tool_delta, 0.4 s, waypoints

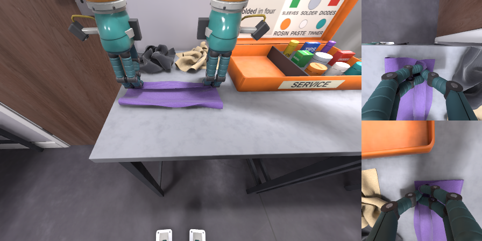R 78 190 283, 0 100 6, 0 6 -100, 0, tips 0 -8 145, 12 6 143, -12 0 141. L -119 191 279, 0 100 5, 1 -5 100, 0, tips 0 8 144, 12 -6 144, -12 -2 142. Base. Head 0 52. Camera 213, 0 79 61, 100 0 0

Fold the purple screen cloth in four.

R500510476499500500500t500506497i500493497m500498499 L500493476501500500500t500494498i500509495m500504498 B500500500
